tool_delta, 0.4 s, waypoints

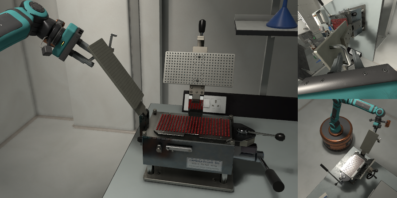R -189 280 947, 78 62 9, -63 77 14, 30. Camera 1435, -1 41 91, 100 2 0

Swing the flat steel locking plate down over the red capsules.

R500500500500500500470
